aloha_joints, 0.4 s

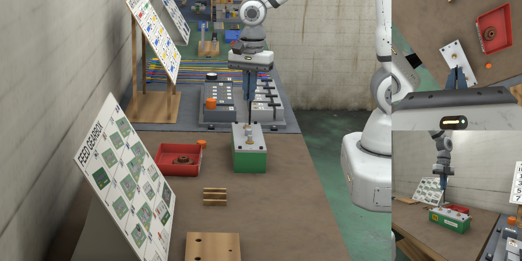R joints 2 4 126 -1 50 -76, 432 -16 198, 0 -1 -100, 96 -28 0, 4. Torso joints 525. Base. Camera 408 1660 672, 9 -94 -33, -99 -10 1
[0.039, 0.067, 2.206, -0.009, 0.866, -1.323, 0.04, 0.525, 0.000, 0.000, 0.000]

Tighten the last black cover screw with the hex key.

[-0.119, 0.043, 2.268, 0.005, 0.828, -1.444, 0.00, 0.525, 0.000, 0.000, 0.000]
